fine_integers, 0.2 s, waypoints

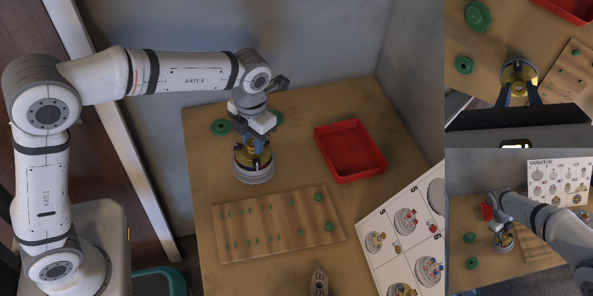R 536 159 109, 0 0 -100, 53 -85 0, 31. Camera 435 -421 829, 3 63 -78, 98 -16 -9
53632,15925,10886,-30204,-8614,31,3130

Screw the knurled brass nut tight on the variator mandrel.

53622,15836,10974,-30234,-8540,12,19
